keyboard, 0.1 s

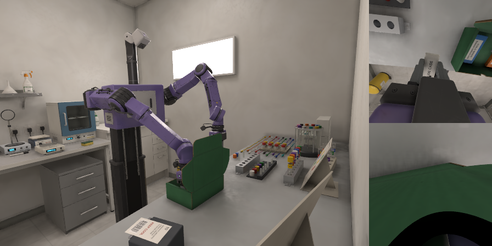R 10 443 818, 9 99 -8, -69 0 -72, 49. L 170 324 1061, 0 100 0, -69 0 -72, 33. Base. Camera 1262, -1 14 99, 100 4 0

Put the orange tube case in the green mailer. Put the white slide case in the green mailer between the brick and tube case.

R> r18 L> a15 r1 s15 k1 x6
